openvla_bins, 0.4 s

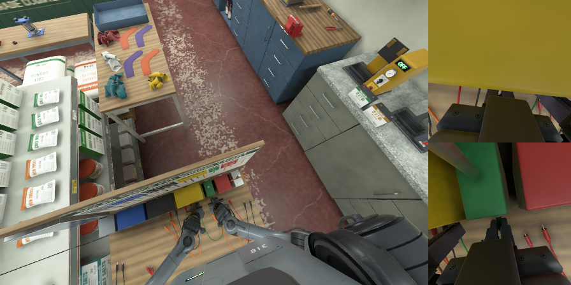R -5 376 922, -24 6 97, 94 -26 25, 11. L -108 407 910, 0 -3 100, 93 -36 -1, 11. Base. Camera 1060, 0 -36 -93

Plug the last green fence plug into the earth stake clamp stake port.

124 115 131 133 127 129 0 122 115 131 133 125 127 0 128 128 128
